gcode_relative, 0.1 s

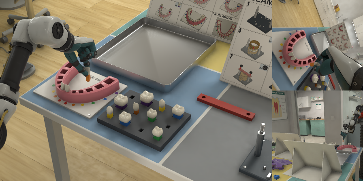R 517 -378 124, 6 -34 -94, 99 16 0, 2, tips 15 35 124, 16 59 125, 7 44 63, -10 41 57, -22 41 52. Base. Camera -440 -964 884, 73 32 -60, 39 -92 -2

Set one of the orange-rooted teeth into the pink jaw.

G91 G1 X-5.9 Y12.6 Z-8.1 A0.0 B0.0 C2.1 S0.0
